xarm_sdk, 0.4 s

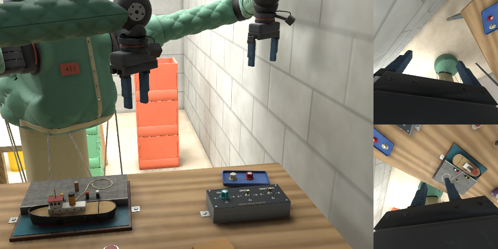R 683 -158 1072, -1 0 -100, 15 -99 0, 44. L 652 390 1089, 0 0 -100, 0 -100 0, 110. Camera 1429 -712 1349, -68 65 -34, 70 72 -1
right.set_servo_cartesian([682.5, -157.8, 1072.1, -180.0, 0.4, 8.7])
right.set_gripper_position(339)
left.set_servo_cartesian([652.1, 390.3, 1088.5, 180.0, 0.2, 0.0])
left.set_gripper_position(850)

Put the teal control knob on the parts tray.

right.set_servo_cartesian([762.1, -111.2, 1027.7, -180.1, 0.0, 18.0])
left.set_servo_cartesian([651.7, 390.8, 1088.7, 180.0, 0.1, 0.0])
